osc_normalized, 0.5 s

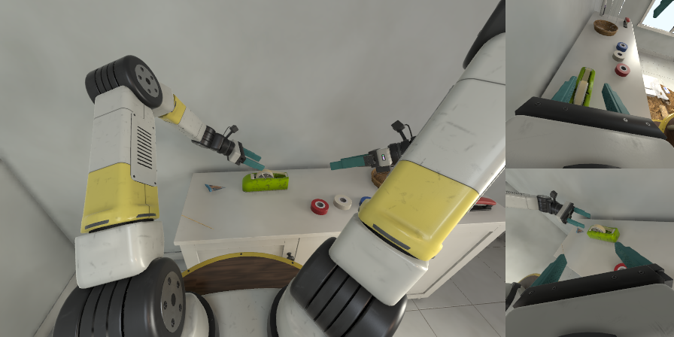R 497 -333 261, 49 71 -50, 66 -68 -33, 110. L 684 -84 152, 9 -83 -55, -100 -9 -2, 60. Camera -33 7 626, 82 -7 -57, -8 -100 1

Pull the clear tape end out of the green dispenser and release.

[0.000, 0.000, 0.000, 0.000, 0.000, 0.000, -1.00, 0.117, -0.263, -0.078, 0.023, 0.037, -0.124, -0.08]
